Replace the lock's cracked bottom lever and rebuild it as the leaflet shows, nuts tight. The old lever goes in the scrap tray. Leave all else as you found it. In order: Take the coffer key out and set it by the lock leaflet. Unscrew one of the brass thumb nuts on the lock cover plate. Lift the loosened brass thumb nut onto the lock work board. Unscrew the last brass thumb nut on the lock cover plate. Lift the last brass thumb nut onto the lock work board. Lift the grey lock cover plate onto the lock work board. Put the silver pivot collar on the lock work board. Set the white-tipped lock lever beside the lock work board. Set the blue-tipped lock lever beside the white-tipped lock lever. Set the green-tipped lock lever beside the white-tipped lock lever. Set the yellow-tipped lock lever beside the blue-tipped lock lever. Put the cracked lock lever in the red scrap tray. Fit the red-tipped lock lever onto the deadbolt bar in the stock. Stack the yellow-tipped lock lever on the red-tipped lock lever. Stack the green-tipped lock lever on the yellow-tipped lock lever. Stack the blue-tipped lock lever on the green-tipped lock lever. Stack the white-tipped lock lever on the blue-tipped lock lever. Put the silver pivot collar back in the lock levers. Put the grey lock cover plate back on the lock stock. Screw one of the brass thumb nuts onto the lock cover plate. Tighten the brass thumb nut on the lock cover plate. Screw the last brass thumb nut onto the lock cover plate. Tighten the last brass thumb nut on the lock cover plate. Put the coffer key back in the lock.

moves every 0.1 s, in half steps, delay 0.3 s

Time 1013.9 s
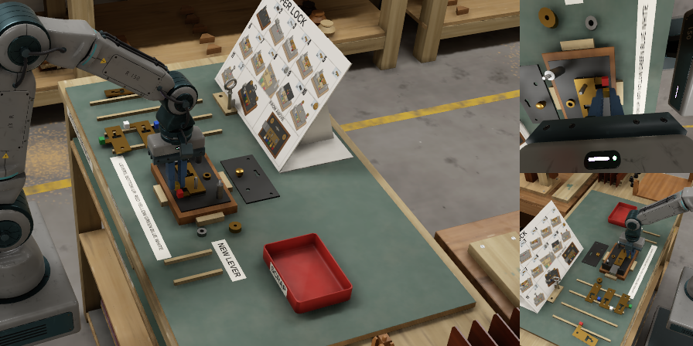C538 R478792613501600500408501461011e412686577

R500470500
R500454500
R500448503
R501454516
R501468534
R503484562
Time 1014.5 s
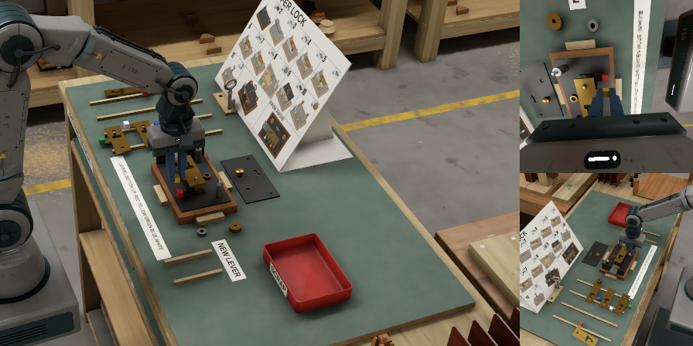C538 R478786613501600500408501461011e409686576

R504494585
R506500602
R504500609
R504500612
R506498614
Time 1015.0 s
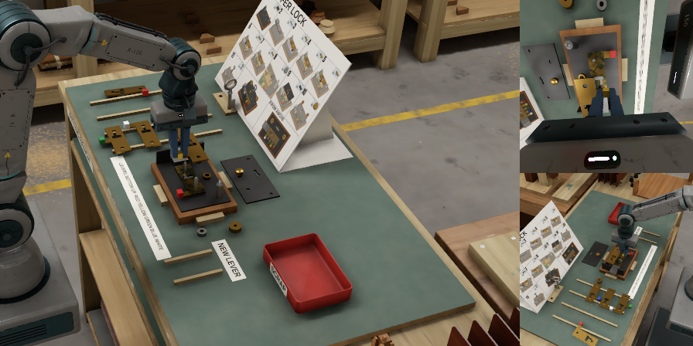C538 R478780627501600500408501461011e411686579

R506500614
R504504612
R505520606
R505540598
R503564572
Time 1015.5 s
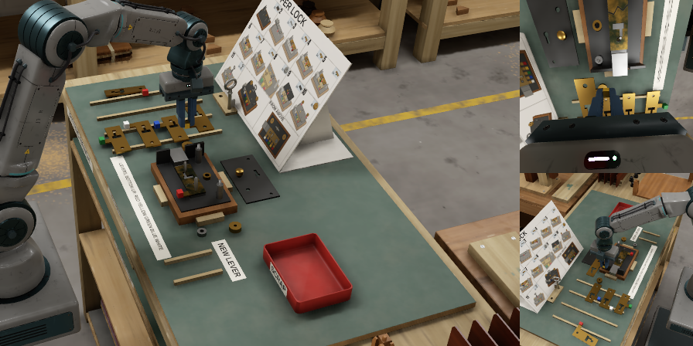C538 R480780659501600500408501461011e426694595

R501578545e523532549
R502568520
R500546506
R501520499
hold
